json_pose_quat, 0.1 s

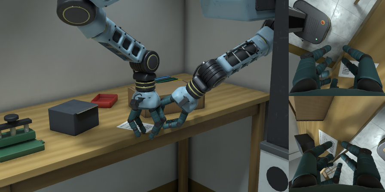R 373 39 829, 57 40 -72, -59 -41 -69, 20, tips 19 -18 131, 19 18 131, -19 18 131, -19 -18 131. L 349 123 815, -2 -1 -100, 88 48 -2, 27, tips 19 22 131, 19 -21 131, -19 -21 131, -19 21 130. Base. Camera -599 816 1274, 78 -56 -28, -59 -81 -2
{"right": {"position": [0.373, 0.039, 0.829], "rotation": [0.331, -0.823, 0.428, -0.172], "gripper": 0.020, "thumb": [0.019, -0.018, 0.131], "index": [0.019, 0.018, 0.131], "middle": [-0.019, 0.018, 0.131], "ring": [-0.019, -0.018, 0.131]}, "left": {"position": [0.349, 0.123, 0.815], "rotation": [0.006, -0.508, -0.861, 0.009], "gripper": 0.027, "thumb": [0.019, 0.022, 0.131], "index": [0.019, -0.021, 0.131], "middle": [-0.019, -0.021, 0.131], "ring": [-0.019, 0.021, 0.130]}, "base": [0.000, 0.000, 0.000]}

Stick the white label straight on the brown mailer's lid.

{"left": {"position": [0.350, 0.121, 0.815], "rotation": [0.005, -0.508, -0.861, 0.010], "thumb": [0.019, 0.021, 0.131], "index": [0.019, -0.022, 0.131], "middle": [-0.019, -0.020, 0.131], "ring": [-0.019, 0.022, 0.130]}}
